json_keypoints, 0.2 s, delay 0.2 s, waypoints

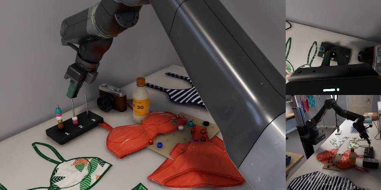R 838 -36 147, 43 25 -87, 49 -87 0, 19. Base. Camera 77 274 526, 70 -55 -45, -62 -78 -1
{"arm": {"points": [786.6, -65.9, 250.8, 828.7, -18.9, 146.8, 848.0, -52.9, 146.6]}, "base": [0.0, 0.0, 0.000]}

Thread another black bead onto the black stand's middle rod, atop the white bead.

{"arm": {"points": [793.7, -59.6, 241.0, 841.1, -21.5, 137.0, 850.9, -39.3, 137.0]}, "base": [0.6, 0.5, -0.001]}
